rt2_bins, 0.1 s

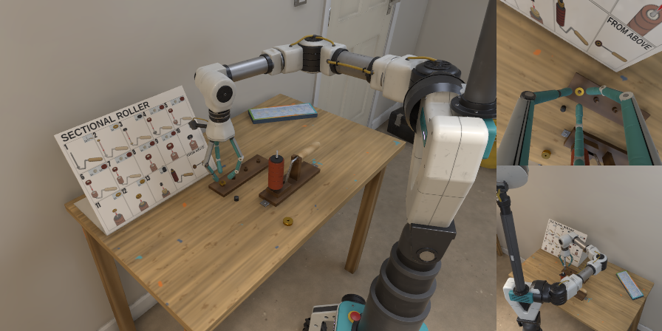R 579 -131 836, 0 0 -100, -43 -90 0, 34, tips 0 -24 199, 20 11 200, -20 11 199. Base. Camera 240 731 1555, 23 -77 -59, -96 -29 1

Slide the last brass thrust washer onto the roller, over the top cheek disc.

0 128 128 123 128 128 128 205 128 128 128 128 128 128 128 128 128 128 128 128
